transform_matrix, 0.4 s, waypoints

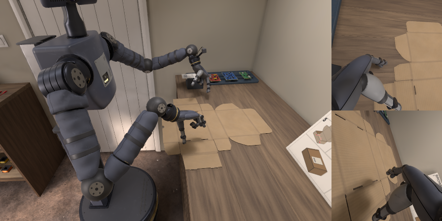R 484 -146 934, 37 -17 -91, 72 67 17, 96, tips 15 -12 123, 24 106 124, 6 106 126, -10 40 66, -21 39 60. L 573 235 952, -25 -66 -70, -84 -22 51, 96, tips 15 12 123, 24 -105 125, 6 -107 125, -10 -40 66, -21 -39 60. Base. Camera 398 -736 1439, -3 83 -55, 100 0 -5
right matrix: -0.586 0.718 0.375 0.484 0.720 0.674 -0.167 -0.146 -0.372 0.172 -0.912 0.934; gripper: 0.096; thumb: 0.015 -0.012 0.123; index: 0.024 0.106 0.124; middle: 0.006 0.106 0.126; ring: -0.010 0.040 0.066; little: -0.021 0.039 0.060
left matrix: 0.488 -0.835 -0.254 0.573 -0.716 -0.216 -0.664 0.235 0.499 0.506 -0.703 0.952; gripper: 0.096; thumb: 0.015 0.012 0.123; index: 0.024 -0.105 0.125; middle: 0.006 -0.107 0.125; ring: -0.010 -0.040 0.066; little: -0.021 -0.039 0.060
base: 0.000 0.000 0.000

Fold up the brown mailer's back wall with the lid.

right matrix: -0.709 0.291 0.642 0.448 0.319 0.945 -0.077 -0.085 -0.629 0.150 -0.763 0.932
left matrix: 0.752 -0.636 -0.175 0.612 -0.316 -0.114 -0.942 0.238 0.579 0.763 -0.286 0.968; index: 0.024 -0.106 0.124; middle: 0.007 -0.106 0.125; ring: -0.010 -0.041 0.066
